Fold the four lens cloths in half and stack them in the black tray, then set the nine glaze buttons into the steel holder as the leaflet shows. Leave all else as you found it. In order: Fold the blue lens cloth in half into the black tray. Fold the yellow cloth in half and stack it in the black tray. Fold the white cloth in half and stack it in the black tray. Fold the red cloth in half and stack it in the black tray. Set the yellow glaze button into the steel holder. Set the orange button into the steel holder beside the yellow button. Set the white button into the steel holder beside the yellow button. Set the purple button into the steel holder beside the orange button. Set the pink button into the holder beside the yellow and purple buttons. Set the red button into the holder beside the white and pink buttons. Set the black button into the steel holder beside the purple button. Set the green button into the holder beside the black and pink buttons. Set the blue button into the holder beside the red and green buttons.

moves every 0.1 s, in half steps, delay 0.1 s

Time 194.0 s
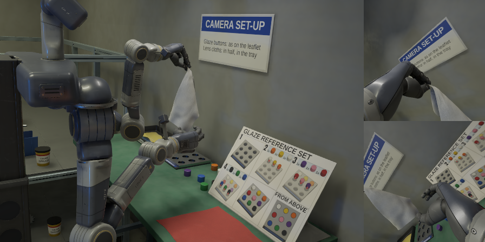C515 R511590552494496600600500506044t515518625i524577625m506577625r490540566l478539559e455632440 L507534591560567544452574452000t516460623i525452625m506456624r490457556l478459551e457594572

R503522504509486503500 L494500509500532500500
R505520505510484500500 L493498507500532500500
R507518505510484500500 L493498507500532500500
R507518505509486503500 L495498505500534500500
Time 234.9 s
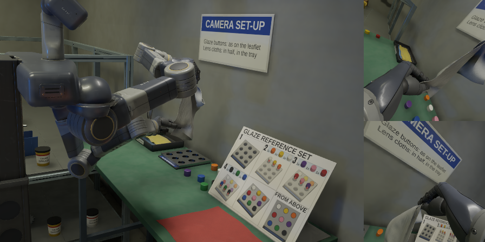C515 R515550599552582525579443523000t514546624i525549625m506552627r490543556l478542551e502536510 L502597593589526538540500408000t515459625i525452625m506450625r490460559l479460553e410634568

hold
L500500498r499499499l500499499
hold
Lr500498499
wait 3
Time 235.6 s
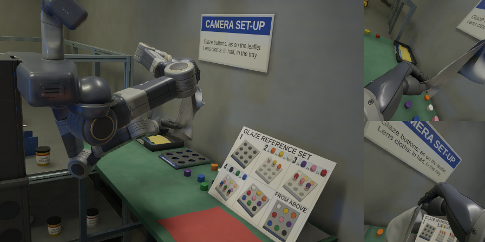C515 R515550599552582525579443523000t514546624i525549625m506552627r490543556l478542551e502536510 L502598593589526538540500408000t515459625i525452625m506450625r490457556l478458551e410634568

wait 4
R501500492 L498500498501502504500
R503502485500498502500 L498500498503504506500
R508504476498498502500 L496500499506508509500
R511506470498498502500 L495502497506514513500
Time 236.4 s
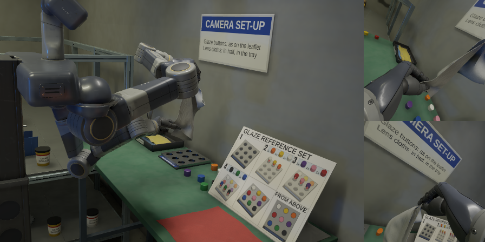C515 R516551596551582525579444524000t514546624i525549625m506552627r490543556l478542551e504537507 L502598594589529536537504407000t515459625i525452625m506450625r490457556l478458551e409634568

R512510463497496505500 L495504497509516517500t507454471
R515514459497496507500 L497504496511518518500
R515516457497496507500e527504457 L497502496510518521500
R515518457497496507500e524504455 L495502497510518521500
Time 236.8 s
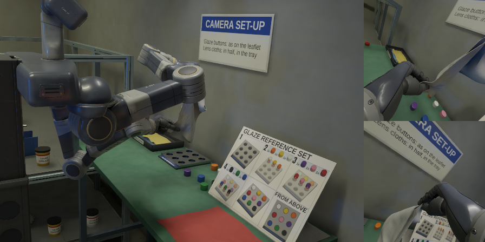C515 R519554588547585525580447528000t514546624i525549625m506552627r490543556l478542551e510538499 L501599593588539527523514404000t515458625i525452625m506450625r490457556l478458551e405635567

R513520457497496507500e523510457 L495504497510518521500
R511522459497496507500e523514457 L495504497512518520500
R511522459497496505500 L495502497512520520500
R511524459497498505500 L495504497510520521500
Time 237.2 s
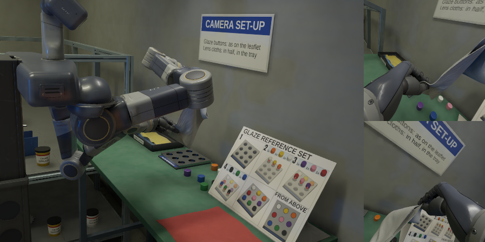C515 R522559579542587525582451531000t514546624i525549625m506552627r490543556l478542551e515540489 L500601592584551518506525403000t515458625i525451625m506450625r490457556l478458551e402635566

R511526461497498507500 L497504496510518521500
R509528462497496507500 L498504498509518519500
R509530462497496507500 L498504498509518519500
R507530462497496507500e512516455 L495504497512518520500
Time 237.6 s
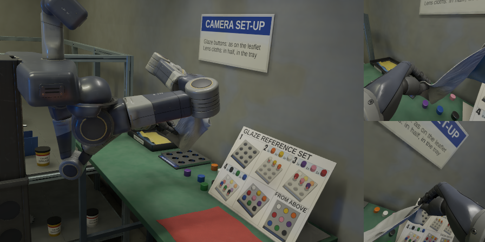C515 R525565571538589524583456534000t514546624i525549625m506552627r490543556l478542551e518545480 L500603592578562511488531406000t515458625i525451625m506450625r490457556l478458551e401635567

R505532462497496507500 L497502496512518520500
R505534462497496505500 L497504496510518521500
R504536465497496507500 L497504496510520521500
R504538467497496507500 L497504496510520521500
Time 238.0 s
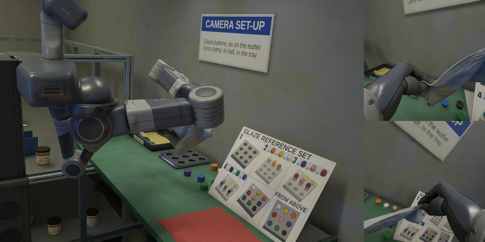C515 R526573563533592523584460538000t514546624i525549625m506552627r490543556l478542551e520550470 L499604591568573506470535411000t515458625i525451625m506450625r490457556l478458551e403635569

R502538467497496507500e503522463 L497504496510518521500
R500538467497496505500e503522461 L497504496510518521500
R500540467497496505500e501522461 L497506496510518521500e513490528
R501542469497496507500e499526464 L497506496510518521500
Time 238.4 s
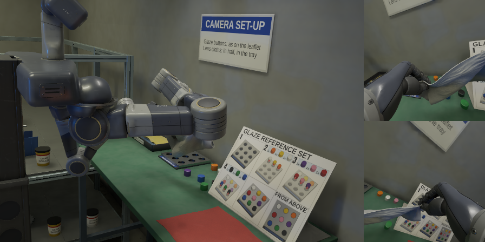C515 R527582556528593522584465541000t514546624i525549625m506552627r490543556l478542551e521555462 L499606590557582503452536420000t515458625i525451625m506450625r490457556l478458551e406633574

R499542472497496507500e499524462 L497504496512518520500
R497544474497496507500 L499504496512520520500
R497544474497496507500 L499506496510520521500
R495546474497496505500 L497506496510518521500
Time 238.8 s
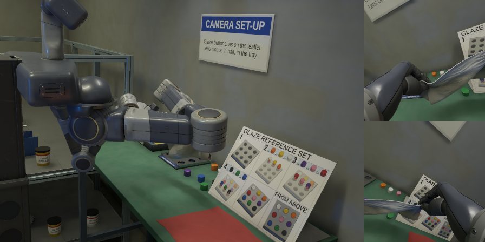C515 R527592550523595521584470544000t514546624i525549625m506552627r490543556l478542551e520561454 L499607589544590503436533431000t515458625i525451625m506450625r490457556l478458551e410631579

R493546475497496505500 L497504494510518521500
R492546477497496507500e493522473 L497504494510518521500
R492542481497496507500 L499504496509516517500
R493536485497496505500 L499504496507514515500
